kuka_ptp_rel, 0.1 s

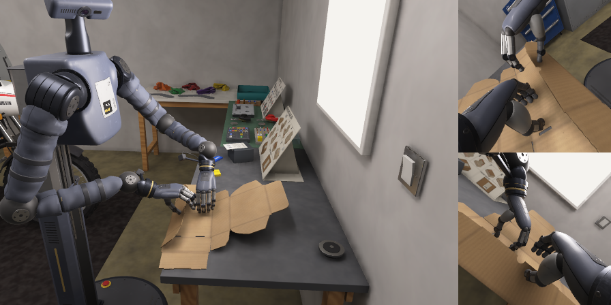R joints -25 12 -35 119 -44 -36 43, 369 -44 864, 45 10 -89, 87 19 47, 41, tips 15 20 124, 21 76 125, 4 76 126, -12 77 122, -27 79 110. L joints 30 30 -57 93 69 -59 -50, 421 50 817, 1 -1 -100, 0 100 -1, 44, tips 14 -18 124, 22 -78 125, 4 -76 125, -12 -77 122, -28 -79 109. Torso joints 797. Base. Camera 541 -1059 1487, -2 93 -37, 100 2 2

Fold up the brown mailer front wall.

R: PTP_REL {A1 -0.14, A2 0.57, A3 -0.19, A4 0.50, A5 0.54, A6 -0.02, A7 -0.19}
R: GRIP(45.1)
R: SET_thumb({thumb_x 0.0, thumb_y -3.6, thumb_z 0.0})
R: SET_index({index_x 0.0, index_y 3.3, index_z 0.0})
R: SET_middle({middle_x 0.0, middle_y 3.0, middle_z 0.0})
R: SET_ring({ring_x 0.0, ring_y 2.6, ring_z 0.0})
R: SET_little({little_x 0.0, little_y 2.6, little_z 0.0})
L: GRIP(45.1)
L: SET_index({index_x -0.6, index_y 1.1, index_z 0.7})
